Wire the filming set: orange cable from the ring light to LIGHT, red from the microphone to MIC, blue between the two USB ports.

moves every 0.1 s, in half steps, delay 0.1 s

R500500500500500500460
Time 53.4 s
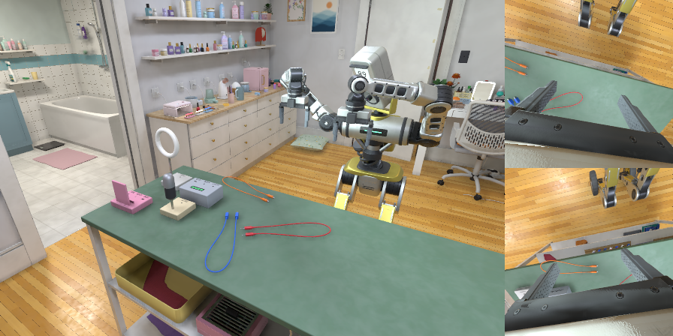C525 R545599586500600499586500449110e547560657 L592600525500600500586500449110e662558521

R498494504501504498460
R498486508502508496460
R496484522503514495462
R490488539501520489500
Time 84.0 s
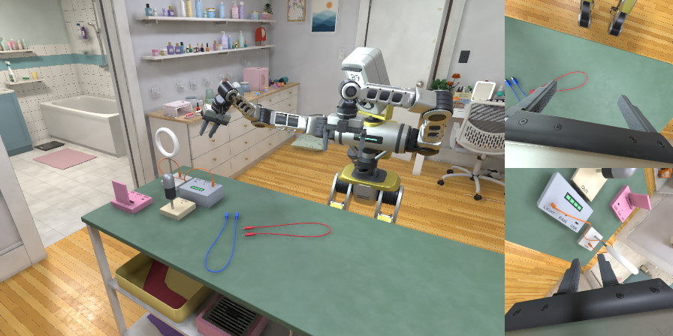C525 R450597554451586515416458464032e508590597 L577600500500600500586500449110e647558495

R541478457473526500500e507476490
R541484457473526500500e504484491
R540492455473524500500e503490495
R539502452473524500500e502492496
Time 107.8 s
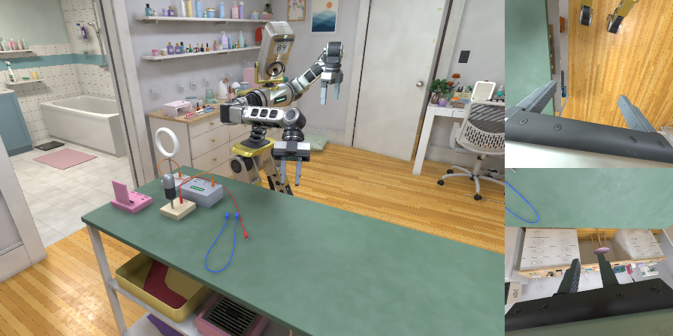C525 R515604453484572432597500478032e468571541 L581575588500600500567500574110e600533654

R498500499 B497500428
B497500429
B498500432
B499500437
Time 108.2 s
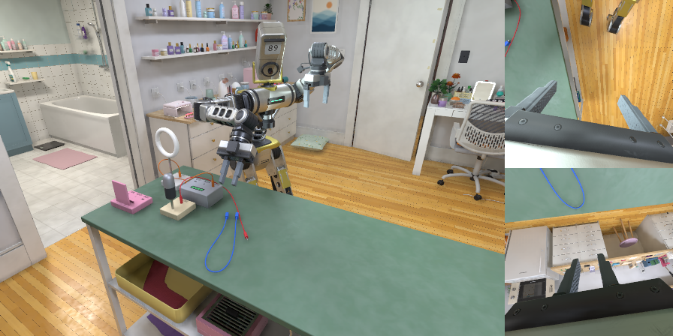C525 R473605457472572436591500459032e448571551 L565575577500600500580500560110e597533640

B499500446
B499500457
R504498500 L502500501 B499500470
B499500483
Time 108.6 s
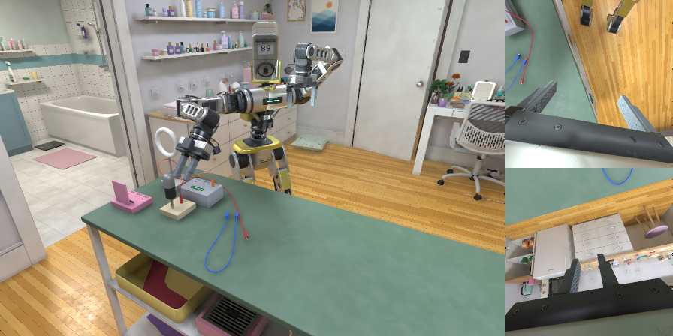C525 R439605467462572442583500445032e429571564 L549574570501600500589499545110e591533627

R505500498 L504500500
hold
hold
hold
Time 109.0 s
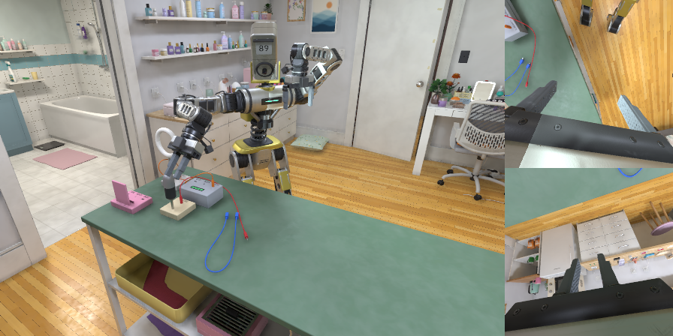C525 R434604469460572443582500442032e427571566 L547574569500600500590500543110e590533625

hold
R501494503502504496496
R504488506503510493500
R506484514503516486500
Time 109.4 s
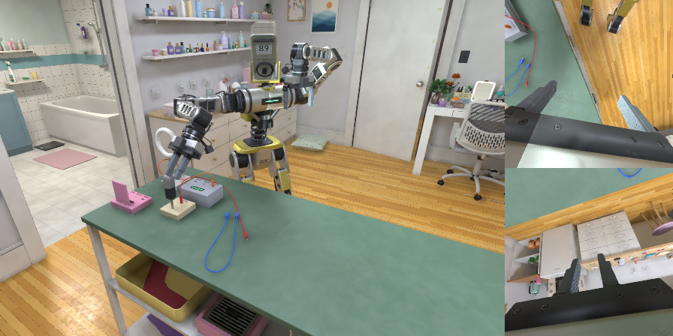C525 R434604469460572444581499441028e427571566 L547574569500600500590500543110e590533625

R509484522501518480500
R512486530500520473500
R517490535497520470500
R520494536497520470500
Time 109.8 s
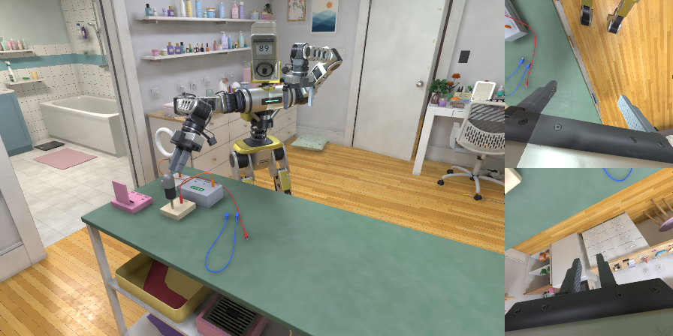C525 R436601474464578450571488431028e427570567 L547574569500600500590500543110e590533625

R520498536498520468500
R521500535498520468500
R522502533498520468500
R524502529500520469500
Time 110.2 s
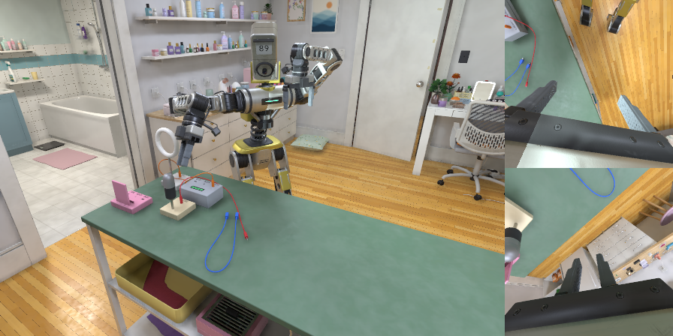C525 R440600482476584452555471422028e421571571 L547574569500600500590500543110e590533625

R524504527501520470500
R525506526501522470500
R525508521503524470500
R526508515505524471500
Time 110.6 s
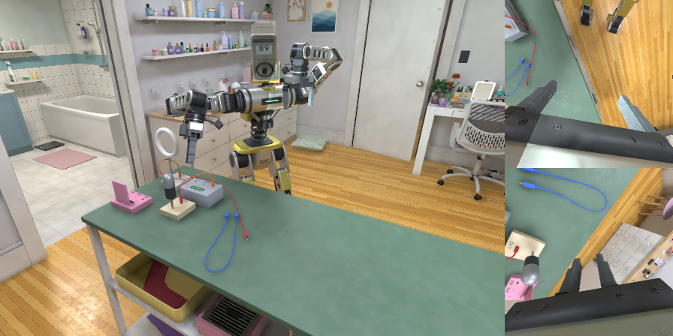C525 R446601488491589455530459414028e417572574 L547574569500600500590500543110e590533625

R528508511506524474500
R529510509505526476500
R529510505505528476500
R529512501503530475500
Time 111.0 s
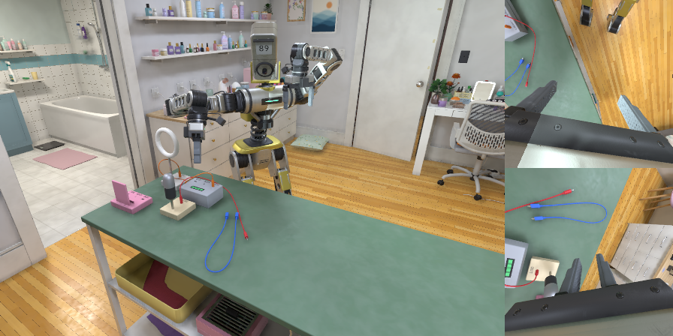C525 R453603491501591459504459409028e417573573 L547574569500600500590500543110e590533625

R530514499502530477500
R530516497502530479500
R529516494501530480500
R531518491501530480500
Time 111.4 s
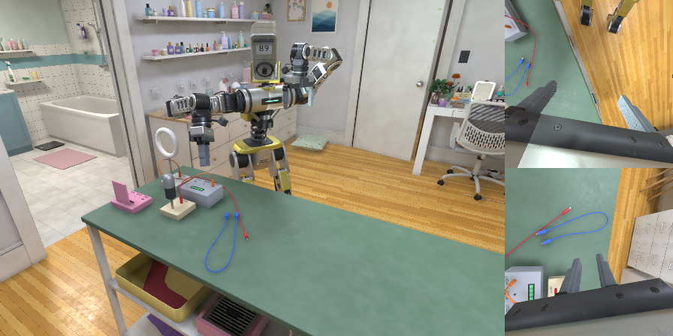C525 R458606491507591460479462410028e418574572 L547574569500600500590500543110e590533625

R532520489499532479500
R532524489496532480500
R532526489496532480500e504504497
R531530486496532480500e508504493
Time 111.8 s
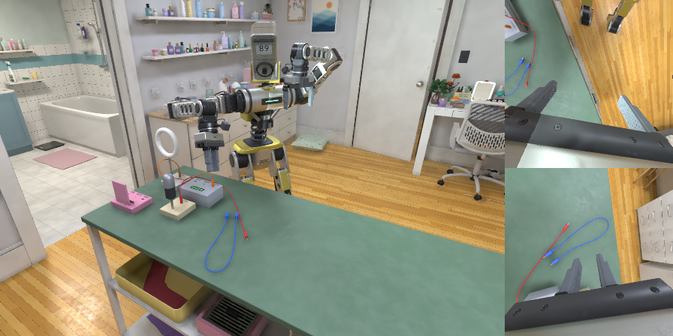C525 R465610488511590457453467418028e420576571 L547574569500600500590500543110e590533625

R535532483494530481500e507508495
R537540483492530480500
R536544482490530480500
R537552483491530478500
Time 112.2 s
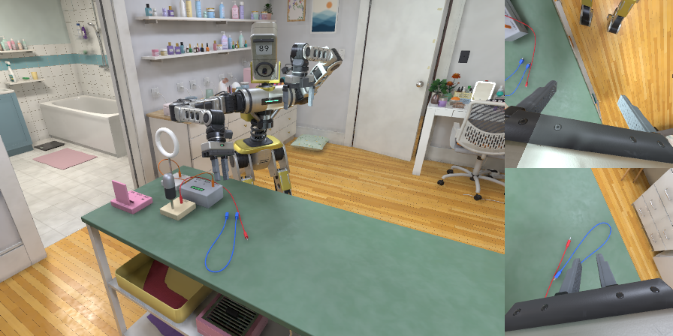C525 R473618485513586450430472434028e422577569 L547575569500600500590500543110e590533625

R540560482492528476500
R540570482491526473500
R538578481491526473500
R537588483491524473500
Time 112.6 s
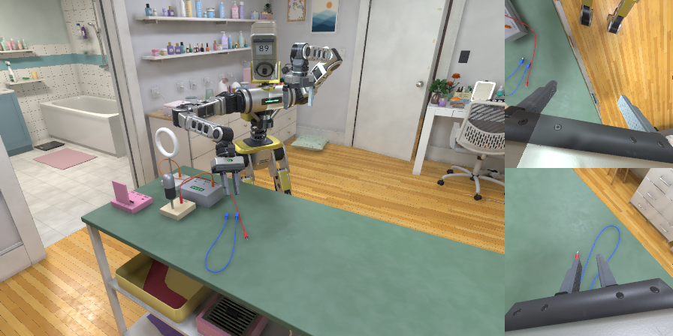C525 R482631481516580442414483452028e425583567 L547574569500600500590500543110e590533625

R534594485492522476500
R525588490492520480500
R517576493492518485500
R509558495491514491500e518528495
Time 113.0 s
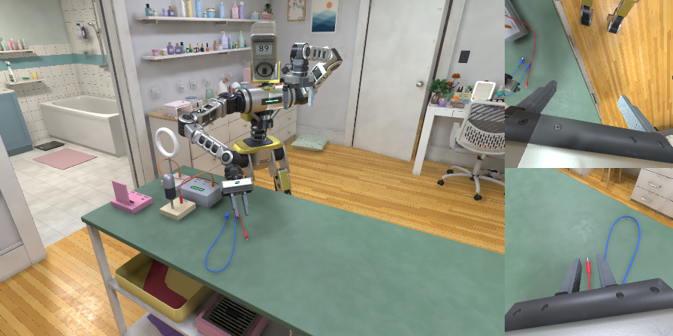C525 R489651477520573434405497468028e430592564 L547574569500600500590500543110e590533625

R503540499493510497500
R502520501496506498500
R498506499
hold
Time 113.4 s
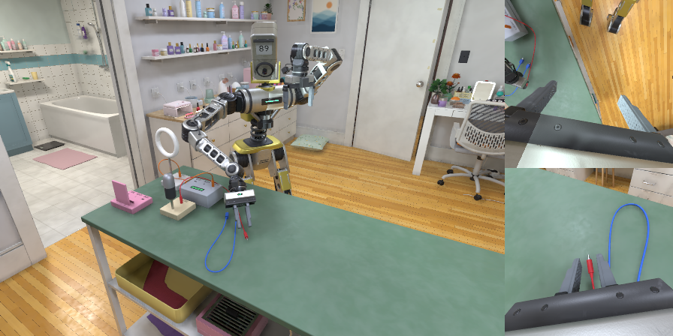C525 R490660477517568429403500476028e433597564 L547574569500600500590500543110e590533625

hold
R503508499500500500496
R506518501
R506526501
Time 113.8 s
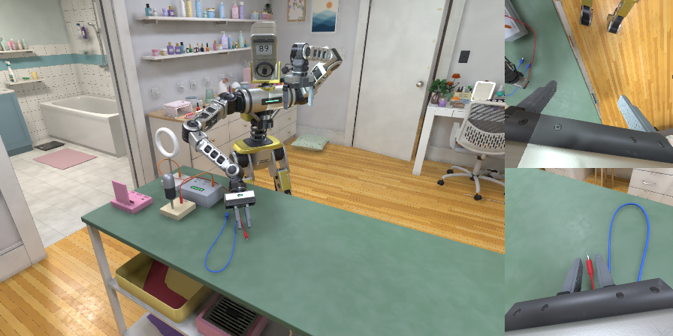C525 R491662477517568429403500476024e433597564 L547574569500600500590500543110e590533625

R503526499
R500524500
R500518500
R508510502
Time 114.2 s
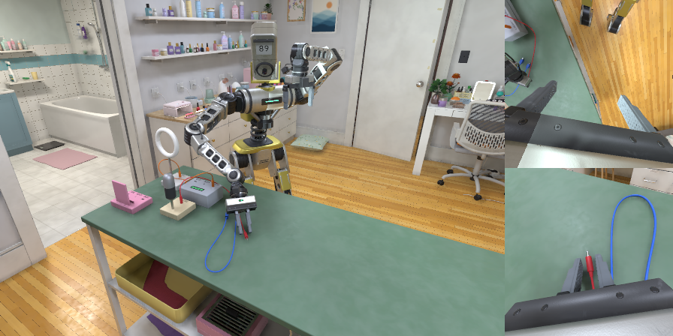C525 R491667477517568429403500476024e436601563 L547574569500600500590500543110e590533625

R513504504
R510504503
R502506501
R500506500
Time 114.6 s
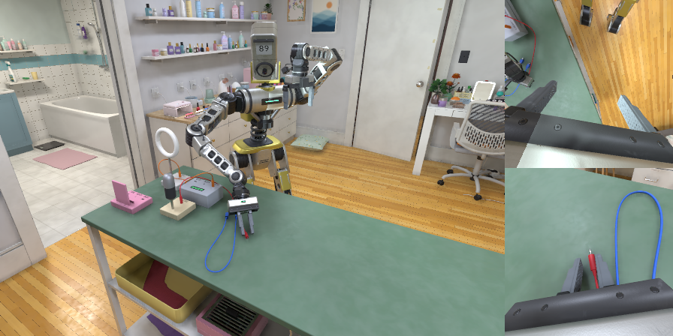C525 R493668477517568429403500476024e437601563 L547574569500600500590500543110e590533625

hold
hold
R500502500500500500476
hold
hold
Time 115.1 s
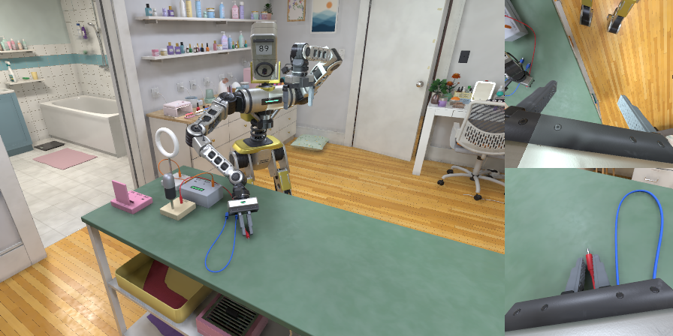C525 R493669477517568429403500476011e437602563 L547574569500600500590500543110e590533625

hold
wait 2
R499484502502506501500
R499464506504512502500
R501440516506518501500
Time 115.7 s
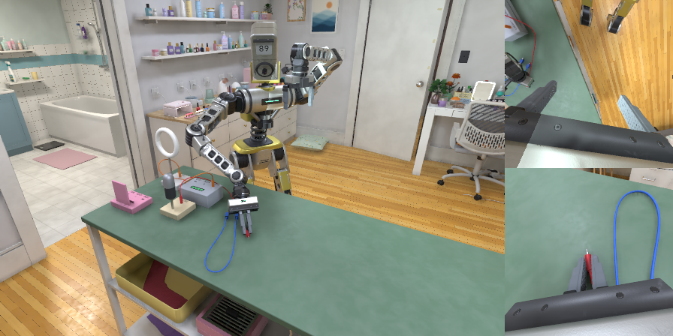C525 R493666478515569429402500479011e437601563 L547575569500600500590500543110e590533625

R498426528508524502500e491466496
R497416539509530500500e491460496
R497412547509532500500e490460497
R493410555508534497500
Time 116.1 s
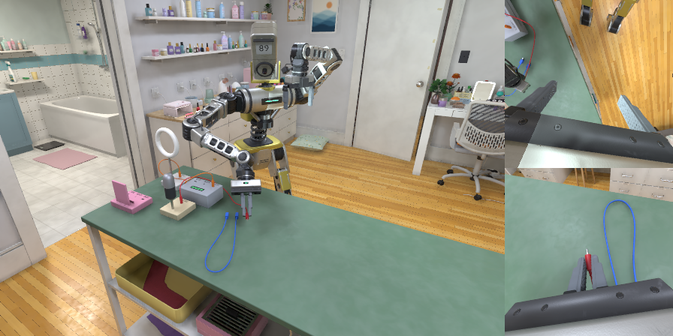C525 R492647486499573432400500501011e434592563 L547575569500600500590500543110e590533625

R493410556507536495500
R490412557509536491500
R489414559508534488500
R488418561507532486500
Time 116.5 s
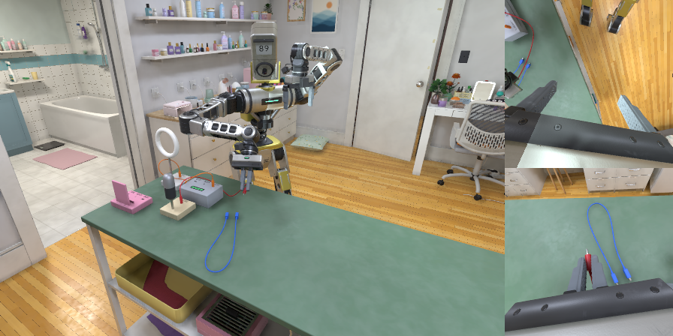C525 R490628499488578438404506527011e431586563 L547574569500600500590500543110e590533625

R486420560508532484500
R483422558510532480500
R482426556508530479500
R480430555507528477500e477470515
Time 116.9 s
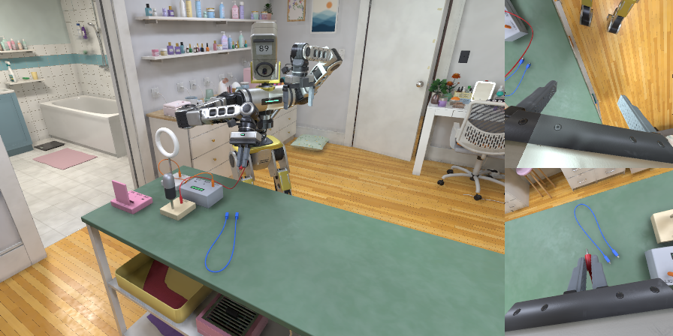C525 R487613510486582445413516547011e429582564 L547574569500600500590500543110e590533625

R478432554508528475500e474476516
R475436552506526474500e470482521
R471440550506526474500
R467444546507524472500
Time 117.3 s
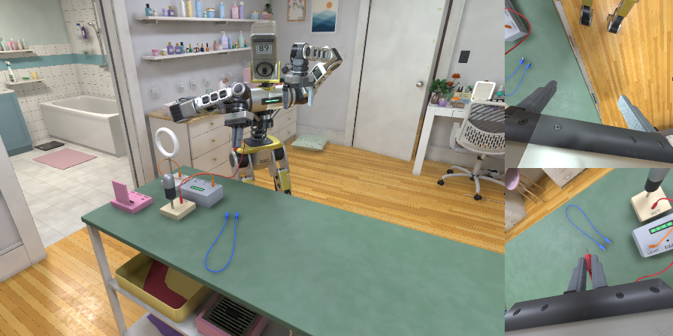C525 R482599522491587451428529563011e423577568 L547574569500600500590500543110e590533625

R464446542508522470500
R458450540508522470500
R453456537508522470500
R447462532509522473500
